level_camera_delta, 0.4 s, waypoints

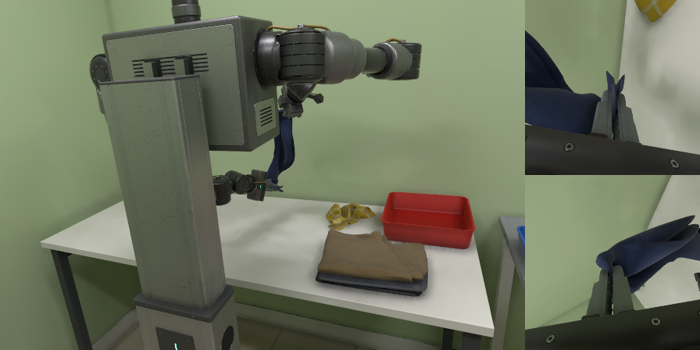R 69 185 1330, -22 51 83, 12 86 -49, 4. L 7 477 1347, 63 38 68, -26 92 -28, 4. Base. Camera 636, -2 30 95, 100 8 0

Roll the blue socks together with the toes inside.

R505505490500497500498 L500496500478490474496 B500500500
